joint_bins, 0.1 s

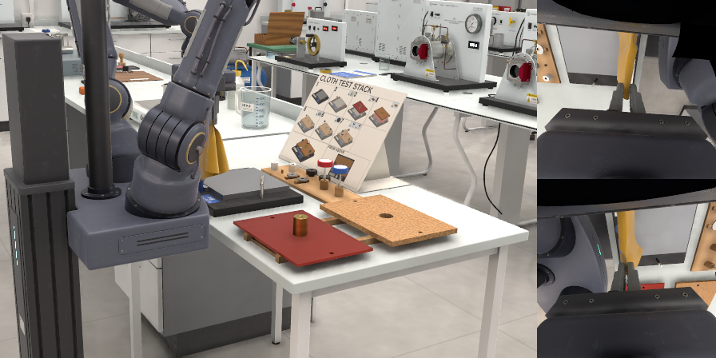R joints -34 31 29 105 -25 68 -15, 275 69 221, -2 0 -100, 100 0 -2, 4. L joints -21 -4 1 127 -19 67 -58, 277 172 223, -2 0 -100, -100 0 2, 10. Torso joints 525. Base. Camera -486 -1531 593, 48 83 -28, 87 -50 2

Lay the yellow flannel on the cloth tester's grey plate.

131 136 127 130 129 122 126 0 132 138 124 132 129 120 125 13 128 128 128 128
